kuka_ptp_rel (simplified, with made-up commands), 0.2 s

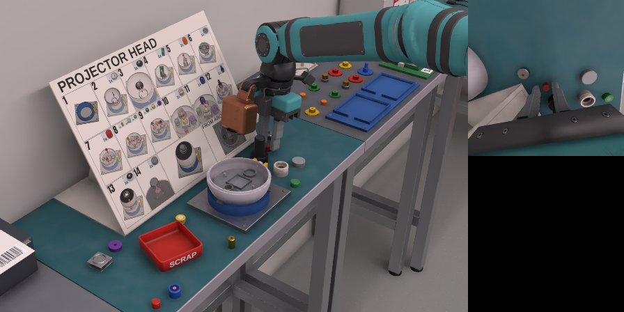R joints 13 11 101 6 69 -105, 733 -129 22, 1 10 -99, -100 1 0, 24. Camera -72 837 803, 57 -61 -55, -73 -69 1

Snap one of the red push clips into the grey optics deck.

PTP_REL {A1 -0.01, A2 0.04, A3 0.07, A4 0.01, A5 -0.11, A6 -0.01}
